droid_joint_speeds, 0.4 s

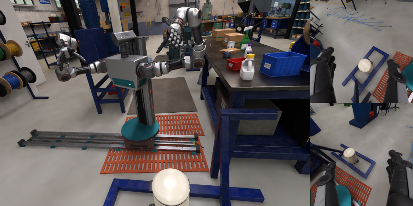R joints 87 25 -34 122 87 -89 122, 507 -18 1115, 35 75 -56, 89 -45 -4, 126, tips 0 -75 145, 23 74 147, 0 74 147, -23 74 147. L joints 74 116 -13 98 -59 97 -119, 266 533 1183, 78 -10 -62, -39 -85 -36, 126, tips 0 76 145, 23 -74 147, 0 -74 147, -23 -74 147. Torso joints 445. Base. Camera 1021 974 1327, -71 -51 -49, -55 83 -8

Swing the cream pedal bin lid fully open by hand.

[0.00, 0.00, 0.00, 0.00, 0.00, 0.00, 0.00, 0.00, 0.000, 0.000, 0.000, 0.000, 0.000, 0.000, 0.000, 0.000, 0.000, 0.000, 0.000, 0.000, 0.21, -0.02, -0.25, 0.16, -0.13, -0.05, 0.06, 0.05, 0.000, -0.023, 0.000, 0.000, 0.023, 0.000, 0.000, 0.023, 0.000, 0.000, 0.023, 0.000, 0.000, 0.000, 0.000, 0.000]
